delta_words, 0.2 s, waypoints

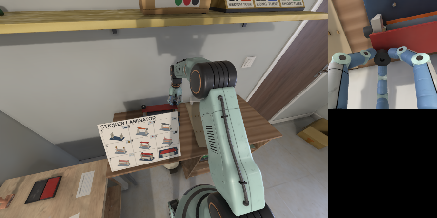R 79 558 602, 1 100 0, -85 1 53, 25, tips 0 -21 146, 18 9 145, -17 10 145. Base. Camera 715, 0 72 69, 100 0 0

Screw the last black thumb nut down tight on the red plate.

R right 0 tipaway 1 cw 28 close 14t500513494i483491491m517489490 B501501500
